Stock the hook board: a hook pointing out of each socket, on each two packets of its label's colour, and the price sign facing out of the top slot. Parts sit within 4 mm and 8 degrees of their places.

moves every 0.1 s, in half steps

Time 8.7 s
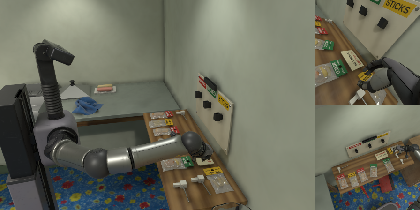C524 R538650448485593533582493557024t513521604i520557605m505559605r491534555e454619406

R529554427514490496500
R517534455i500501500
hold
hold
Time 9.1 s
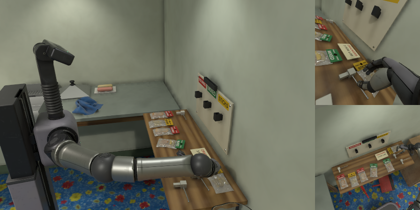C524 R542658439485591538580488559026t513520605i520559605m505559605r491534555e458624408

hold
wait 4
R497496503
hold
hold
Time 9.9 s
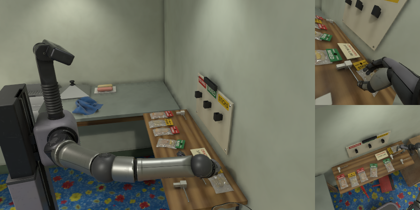C524 R542658439486592538579488559026t513520605i520559605m505559605r491534555e458624408

hold
R496494515503502497500
R493490531506502493500
R489490551507504490500
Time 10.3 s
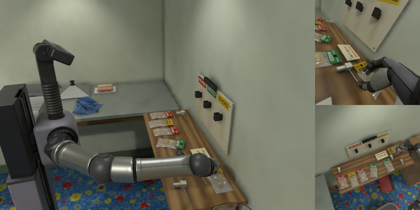C524 R542657441488591539580486559026t513520605i520559605m505559605r491534555e457624407

R488492561508506488500
R488498561508504488500
R489504553507504490500
R491504537
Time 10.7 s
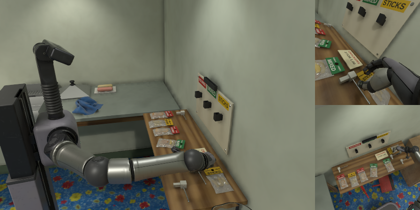C524 R541657450494590543580479556026t513520605i520559605m505559605r491534555e453624403

hold
hold
hold
hold
R497514510
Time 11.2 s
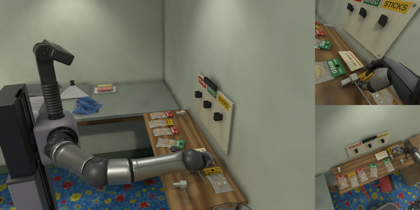C524 R540657452495590544580477556026t513520605i520559605m505559605r491534555e453624403

R496530515
R494540519
R494538519
R497532518
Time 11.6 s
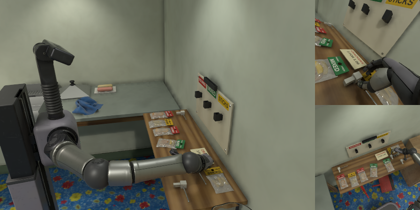C524 R540662454495590544580477556026t513520605i520559605m505559605r491534555e453626403

R497528516
R497518512
R498510508
hold
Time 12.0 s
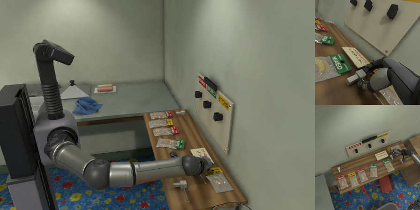C524 R540666456495590544580477556026t513520605i520559605m505559605r491534555e453626403

Rt500505500i500496500m500496500
Rm500495500
Rt500505500i500495500m500495500
Rt500505500i500495500m500495500
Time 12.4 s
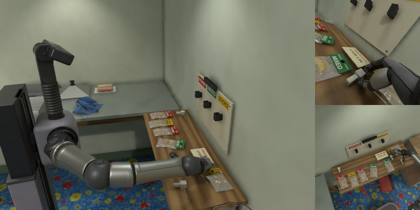C524 R540666456495590544580477556019t513524605i520556605m505555605r491534555e453627403

Rt500501500i500500499m500495500
Ri500501500m500495500
Rm500494500
Rm500494499
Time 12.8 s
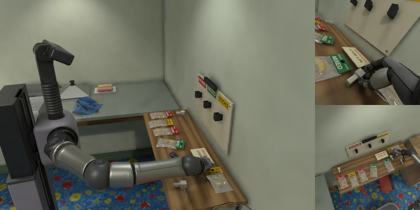C524 R540666456495590544580477556015t512525605i520556606m505549606r491534555e453627403

Rm500494500
Rt500503499i500498499m500499499
Rt501508498i499495499m500499499r500500499
Rr500500497
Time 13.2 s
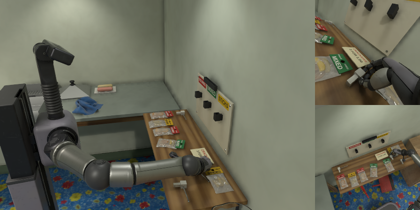C524 R540666456495590544580477556011t512526604i520556605m505544604r491534555e453627403

Rt501506499
Rr500500498
Ri500495499r500500498
Rm500499500
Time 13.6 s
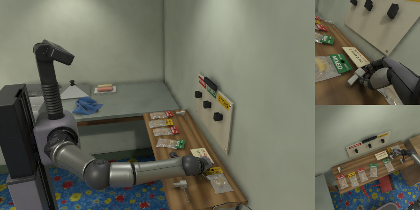C524 R540666456495590544580477556009t512528604i520556606m505544604r491534552e453627403

Rr500501498
Rt501506499i499495499m500499500
hold
R498494501t501506498i499494498m500499499r500501499
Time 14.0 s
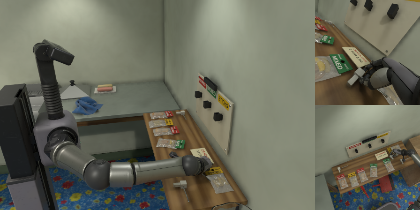C524 R540666456495590544580477556008t512528605i520555606m505543604r491535550e453627403

R494474500t501507498i499493498m500498499
R489450501498502499500r500500499
R493430504489510495500t502508498r500500499e484476491
R499420510481518488500r500500499
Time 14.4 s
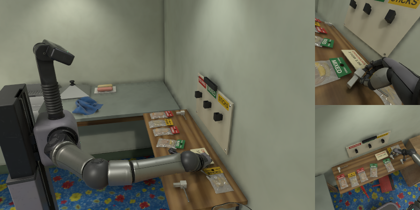C524 R539661456496590543581478555007t512528604i520554605m505542604r491535549e452624402

R506420516471526483500
R509420519468530480500r500500499
R506422523467532478500
R502422523467532476500
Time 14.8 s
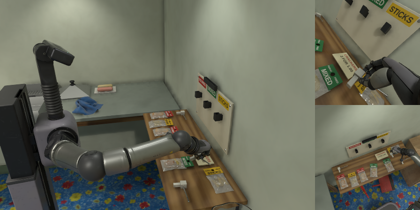C524 R540649458509596528586478546007t512528604i520554605m505542604r491536548e450616403

R497422524470532475500
R493424525470532473500e481434522
R488426526471532471500
R486426527473532469500
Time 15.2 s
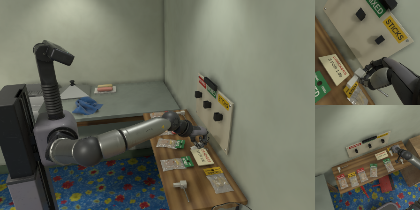C524 R540638461526596509590473535007t512528604i520554605m505542604r491536548e447606406

R483428529474532467500
R481430528477530466500
R481434530477530464500
R481438530480530463500
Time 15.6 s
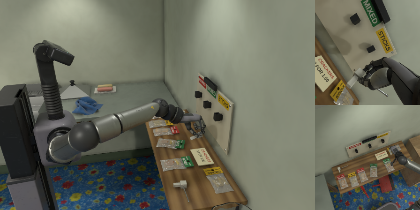C524 R538627464542590490589461525007t512528604i520554605m505542604r491536548e444596411

R483442530480530463500
R485446529480528461500
R487450530480528461500t503508498
R492454529483528460500e509468557
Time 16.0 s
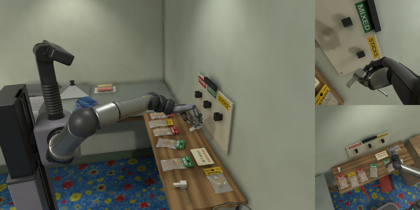C524 R537618468557578473582446516007t512528604i520554605m505542604r491536548e443589419

R494458529483528460500e513472562
R498460529483528460500
R502464528483526460500
R507468527483526460500
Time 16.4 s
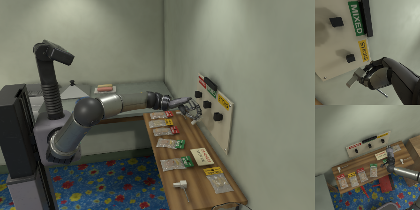C524 R537611472567561457571430510007t512529605i520555605m505542604r491536548e445584429

R511470526485526458500
R516474525485526458500
R520476525485528458500
R522478523485528460500
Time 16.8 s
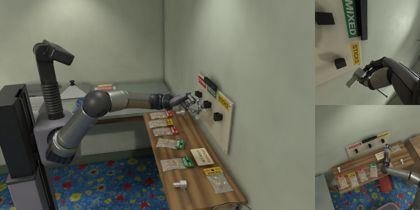C524 R539606475571542443555417507007t512528605i520555605m505542604r491536548e449584442

R527480522485528460500
R529482523483528460500e531528603
R534484520483528460500e530538611
R538486521483528458500e529548615
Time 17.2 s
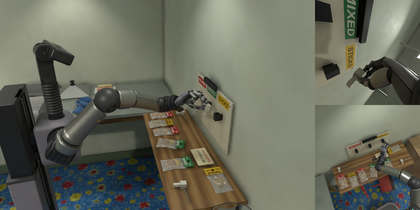C524 R544603477568521429537408508007t512528605i520555605m505542604r491536548e454588457

R539486522485526460500e531562607
R540490520486524463500e534576597
R541494518488520469500i499493499
R539500516492514479500
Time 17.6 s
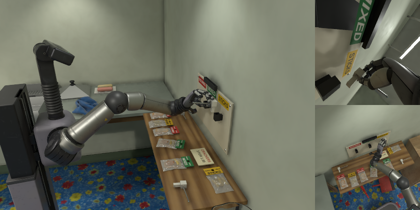C524 R550601480559502420519402511007t512529605i520555606m505542604r491536548e459598473

R528502512495508488500
Ri498493498
hold
hold
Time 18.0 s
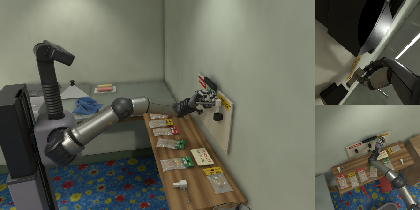C524 R554602481557498418515402513007t512528605i520554606m505542604r491536548e462605477

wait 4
R496498499
hold
R496498499
hold
hold
